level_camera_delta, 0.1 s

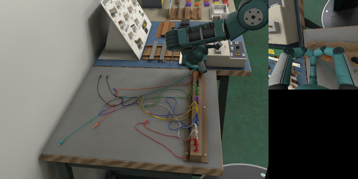R 223 647 1134, 29 91 30, -64 41 -65, 1, tips 0 -7 135, 8 5 135, -8 5 135. Base. Camera 677, -3 54 84, 100 6 0

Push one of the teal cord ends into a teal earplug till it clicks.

R495503495499500500499t500503498i493496497m507496496
